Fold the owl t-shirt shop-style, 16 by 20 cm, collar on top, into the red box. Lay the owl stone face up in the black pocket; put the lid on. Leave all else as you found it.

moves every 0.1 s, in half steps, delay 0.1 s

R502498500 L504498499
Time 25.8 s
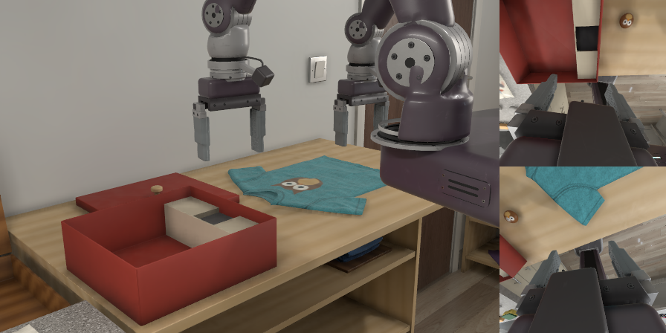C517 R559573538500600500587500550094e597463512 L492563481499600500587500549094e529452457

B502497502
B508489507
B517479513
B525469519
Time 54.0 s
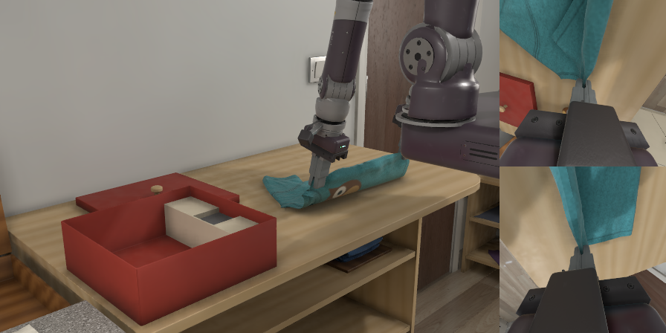C517 R600601600484597517436476573004e619476579 L536600544486597519564524427004e559480512

R524532474493500495500 L526530470495500495500
R526530472495500495500 L526530472495500495500
R522522474 L523524476
R517516481 L517516481
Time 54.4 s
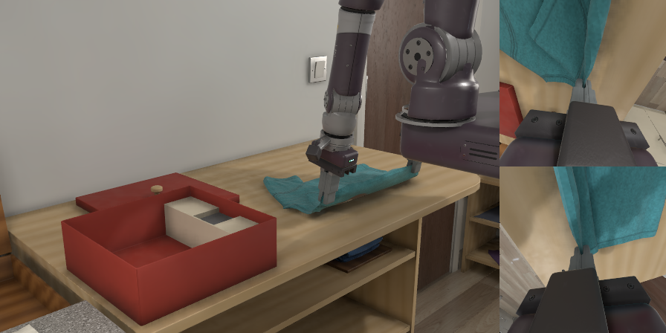C517 R605608594487598513435482574004e617482581 L541607539489598515565518426004e560485512

R516512483 L517512481500500498500
R516512483 L516512483
R516512483 L514512484e499508506
R512510486 L512510486498500500500e496506511
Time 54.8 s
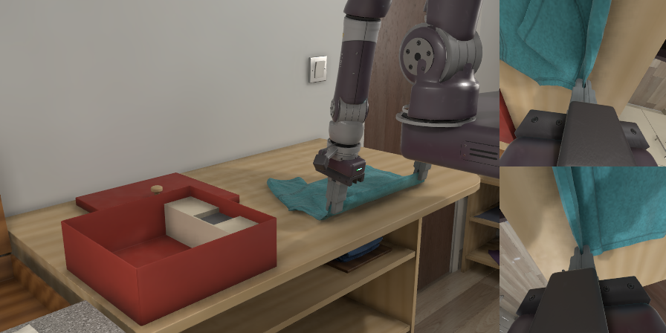C517 R608611590488598513435482574004e616485582 L545611535491598515565517426004e562488510

R507506493 L505506491e497504509
L503502495
hold
hold
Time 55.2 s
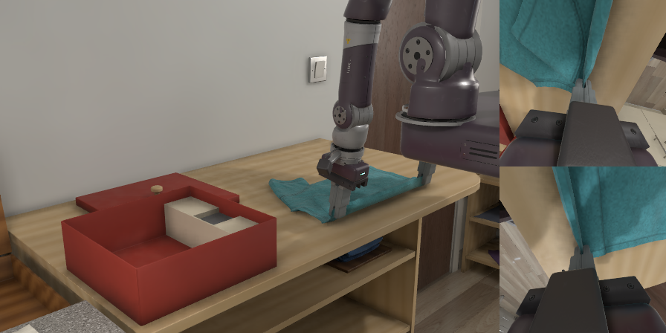C517 R610613589488598513435482574004e616487582 L546612533490599514565517426004e561488511

hold
hold
L502500498
hold
hold
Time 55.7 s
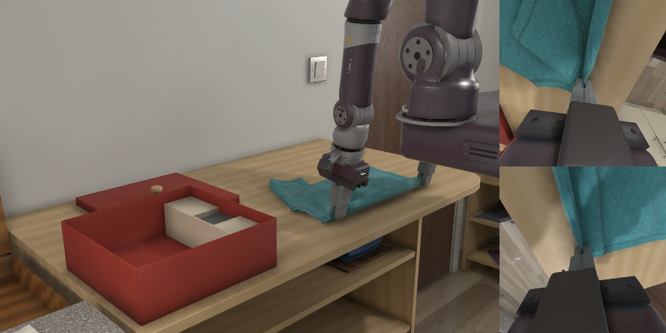C517 R610613589488598513435482574004e616487582 L546612533490599514565517426004e561488511

R502498498500500500516 L502498498500500500516
hold
R500500500
R500500500
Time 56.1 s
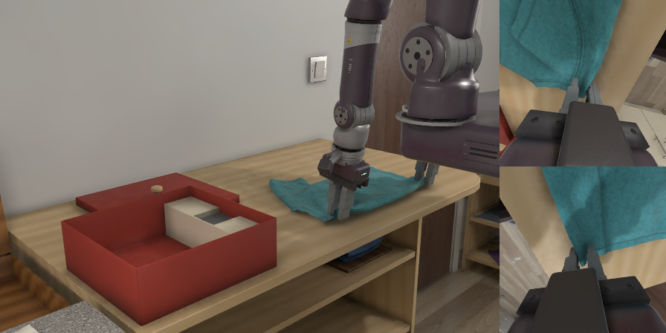C517 R610613589488598513435482574020e616487582 L546612533490599514565517426020e561488511

R500498500500500500503 L500500498500500500503
R503496495 L503498495
R507492491500500500505 L507492493500500500505
R512486488 L512486488
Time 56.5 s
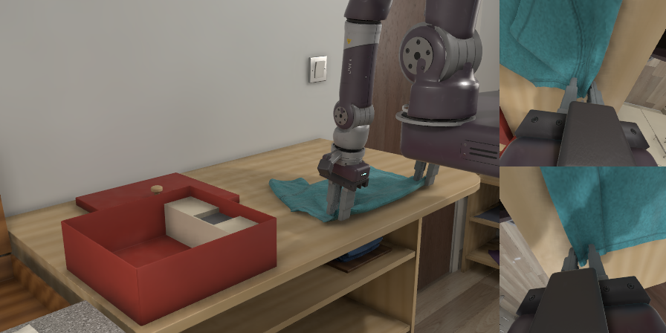C517 R610613589488598513435482574023e616486582 L546612533490599514565517426023e561488511

R516482483500500500503 L516482483500500500503
R514476486498500498500 L514476486
R510472488498500498503 L509470491498500500503
R505470493498500498500 L505468495498500498500
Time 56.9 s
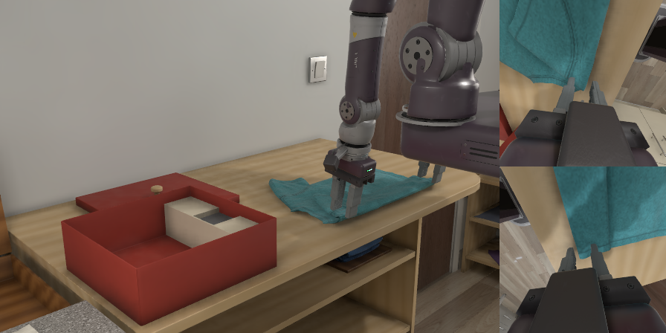C517 R612609586488599512435483574031e618483580 L549609530490599514565517426031e563484509

R501470496497500496500 L504470497497500496500
R502474498 L501474496
R504480497498500498500 L501480496498500498500
R502488498 L502488498
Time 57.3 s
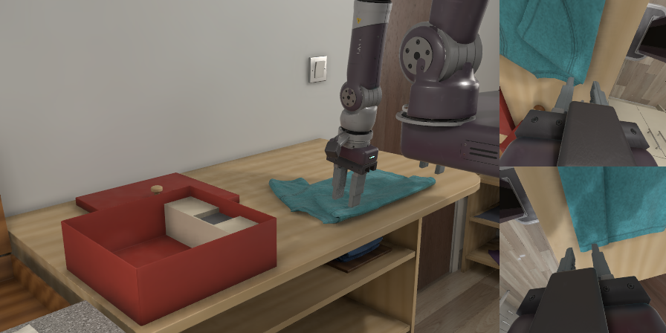C517 R613603585490599511435485574034e620476577 L550602529492599513565515426034e565479506

L502496500
R500498500
hold
R500498500500500500503e502500500 L500500498500500500503e490496514
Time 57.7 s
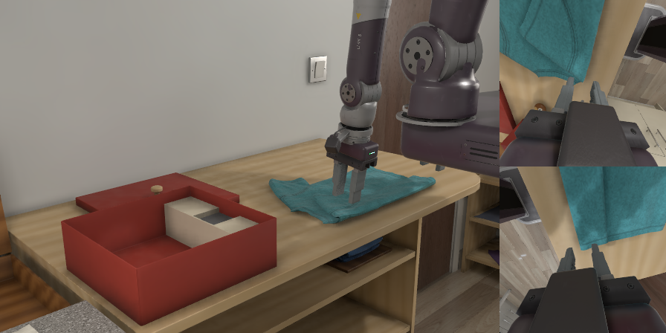C517 R613602585490599510435486574034e621475577 L550601529492599512566514426034e564477507

R495496505 L495496509498502500500
R488492514498500498500 L487488524
R478486526497500496500 L476480542496504499500
R469480535495500497500 L468476559493506497500
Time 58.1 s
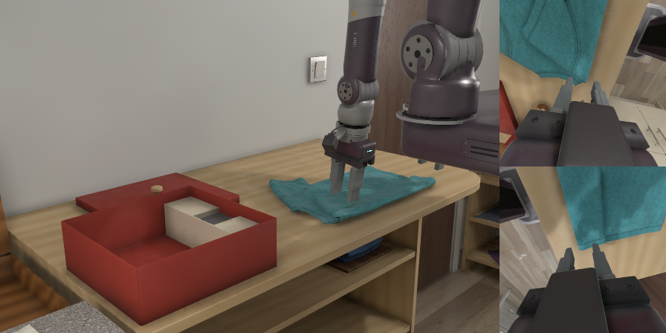C517 R612601586490599509435487574037e621474577 L549600531492599511565513425037e562476511

R469480533495500497500 L470478557
R478486526497500496500 L478484540498504500500
R484490517 L484486529498504500500
R488488514500500498500 L488486526498502498500
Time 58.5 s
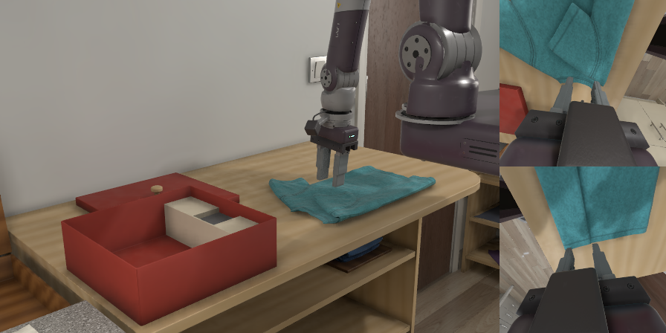C517 R606597593494600507434491575037e620472578 L543596543494600508562510422037e559474517

R488488514 L486486526498502498500
R483490519498500498503 L487490524500502500503
R476490526498500498500 L492496515500502500500
R474490528498500498500e485498519 Le426456616
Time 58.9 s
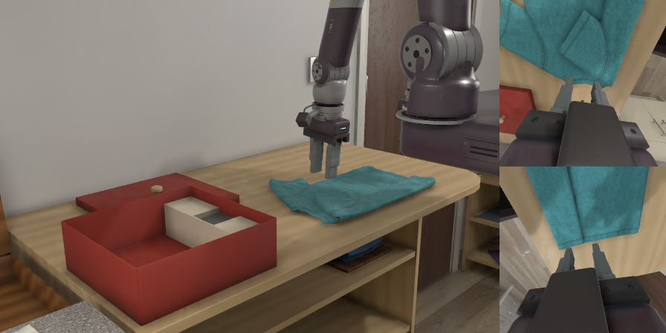C517 R603595597495600506434492575037e619471579 L540593548495600506561508421038e558474519

R483492519498500498500 Le428454612
R493496507 Le428454612
Le428454612
Le428454612
